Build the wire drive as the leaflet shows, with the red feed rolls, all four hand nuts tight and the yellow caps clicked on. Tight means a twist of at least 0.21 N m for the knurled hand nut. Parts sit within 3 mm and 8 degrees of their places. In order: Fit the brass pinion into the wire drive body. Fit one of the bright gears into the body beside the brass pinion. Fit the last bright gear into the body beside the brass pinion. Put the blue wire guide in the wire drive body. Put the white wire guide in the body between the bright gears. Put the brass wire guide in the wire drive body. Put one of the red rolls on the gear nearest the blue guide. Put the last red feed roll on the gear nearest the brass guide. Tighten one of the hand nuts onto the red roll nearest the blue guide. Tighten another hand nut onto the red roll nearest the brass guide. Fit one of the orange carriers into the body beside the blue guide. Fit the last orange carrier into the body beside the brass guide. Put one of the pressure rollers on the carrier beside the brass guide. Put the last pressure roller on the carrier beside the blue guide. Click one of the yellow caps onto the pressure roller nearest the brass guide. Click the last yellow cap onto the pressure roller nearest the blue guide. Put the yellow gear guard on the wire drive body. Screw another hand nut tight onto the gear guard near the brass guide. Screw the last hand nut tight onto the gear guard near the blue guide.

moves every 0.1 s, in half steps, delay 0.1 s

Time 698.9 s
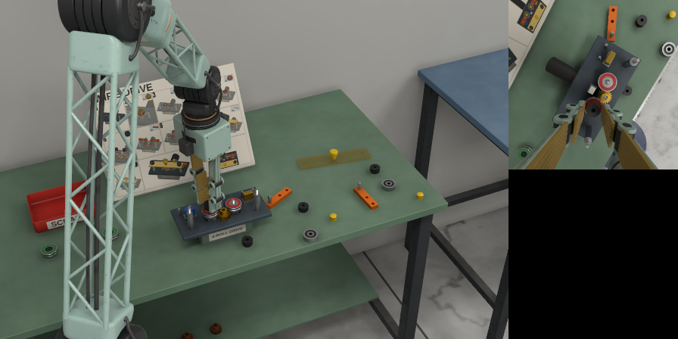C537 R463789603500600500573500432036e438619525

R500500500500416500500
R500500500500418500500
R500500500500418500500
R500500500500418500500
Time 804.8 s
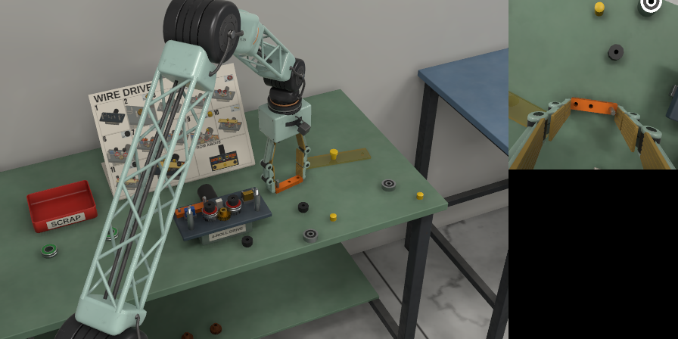C537 R513814653500600500416500445091e471655571

R499454498
R494424494500502500500
R486412488500506500500
R464416467498510501500
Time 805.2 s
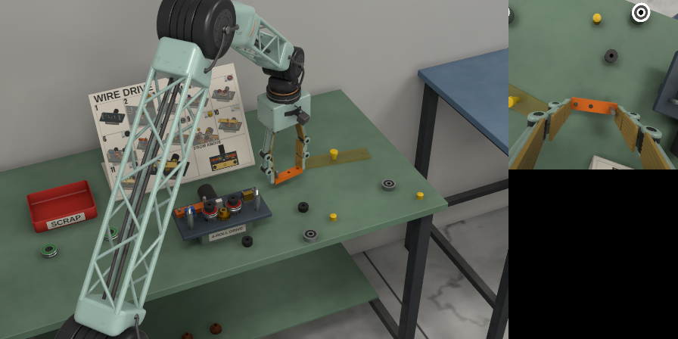C537 R512802652500600501416501446091e469651567

R444436449498512501500
R428456435498512501500
R423468430497512503500
R422480428495512504500
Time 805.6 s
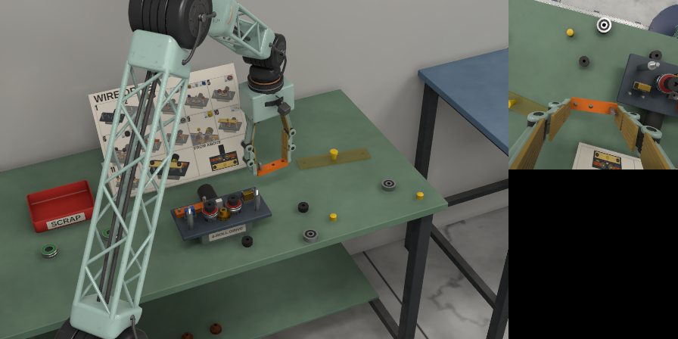C537 R500790641502600502411502454091e460638554

R422490428495512504500
R430502434497512503500
R443514447497510503500
R464524467495506504500
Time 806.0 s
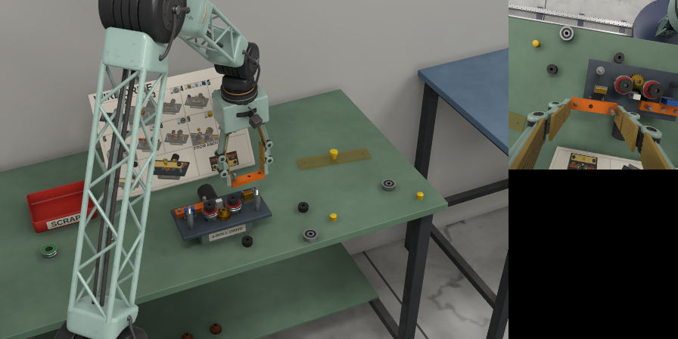C537 R485788627502600502407502462091e450629542

R485526486
R497520497
hold
hold
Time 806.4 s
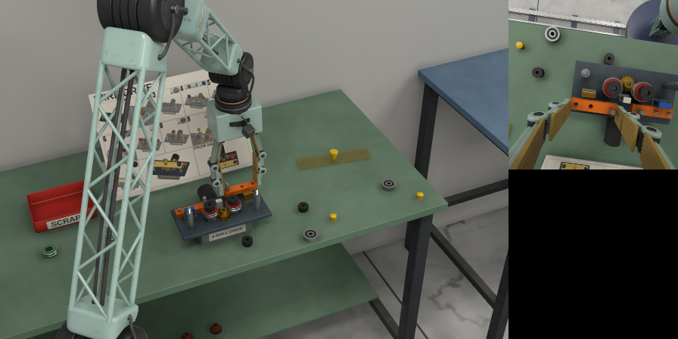C537 R481793624500600499407500464091e449629543

hold
R500504500
R500508500
R500510500
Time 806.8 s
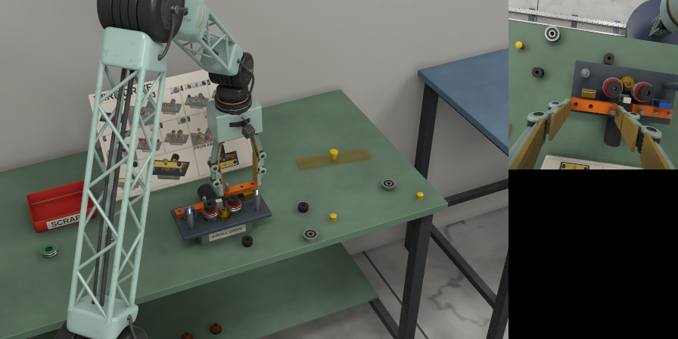C537 R481793624500600500407500464091e449629543

R500510500
R500512500
R500512500
R500510500
